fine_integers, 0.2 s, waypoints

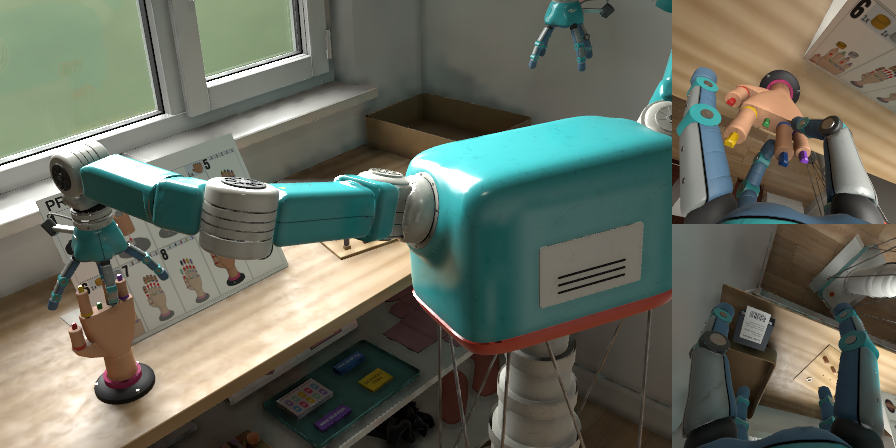R 437 -324 328, 0 0 -100, 0 100 0, 126, tips 0 -73 123, 72 0 123, 0 72 123, -72 0 123. L 149 711 179, 1 1 -100, 100 8 1, 26, tips 0 19 122, 86 0 116, 0 -20 122, -86 0 116. Base. Camera -936 692 797, 84 -28 -46, -35 -93 -7
43734,-32362,32812,-5,-31405,-6,12610,0,-7256,12322,7237,0,12328,0,7239,12327,-7238,0,12328,14884,71069,17861,21298,23051,271,2552,0,1932,12248,8625,0,11609,0,-1961,12233,-8616,0,11579,0,0,0

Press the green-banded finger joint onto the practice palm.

43737,-32365,32800,-6,-31409,-7,12610,0,-7253,12323,7235,0,12329,0,7235,12329,-7235,0,12329,14886,71078,17864,21296,23054,274,2883,0,2132,12348,9525,0,10909,0,-2075,12276,-9316,0,11079,1,3,-1
